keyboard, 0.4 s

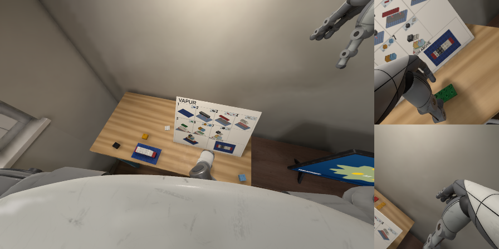R 359 191 328, 1 100 -1, 10 1 100, 104, tips 9 -10 133, 25 112 135, 7 113 135, -11 113 131. L 106 724 150, 0 100 0, -37 0 -93, 27, tips 15 -20 122, 17 -81 123, 7 -47 80, -11 -43 71. Base. Head 6 60. Camera 765, 0 88 48, 100 0 0

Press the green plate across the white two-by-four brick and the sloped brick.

L> f29 index 0 1 0
